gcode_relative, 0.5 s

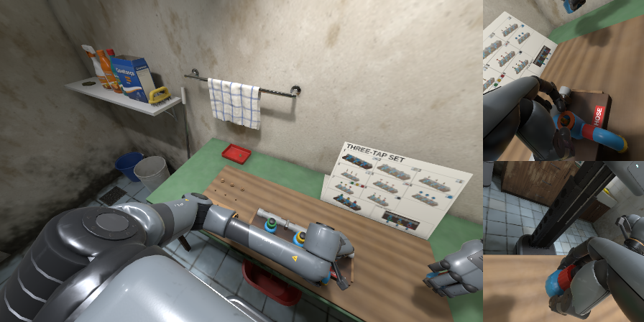R 452 -382 179, 2 1 -100, -77 64 -1, 36, tips 17 20 124, 26 73 125, 6 71 124, -14 43 56. L 419 -145 90, 0 -1 -100, -75 67 0, 12, tips 17 -27 108, 26 -66 108, 6 -45 67, -13 -41 60. Base. Camera 122 39 702, 63 35 -69, 48 -88 0

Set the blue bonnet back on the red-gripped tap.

T1 G91 G1 X0.0 Y0.0 Z0.0 A0.0 B0.0 C0.0 S20.8
T2 G91 G1 X0.1 Y-0.3 Z3.3 A0.0 B0.0 C0.0 S15.5
T2 M100 (thumb) -1.2 5.2 1.6
T2 M100 (index) 0.0 -5.5 1.3
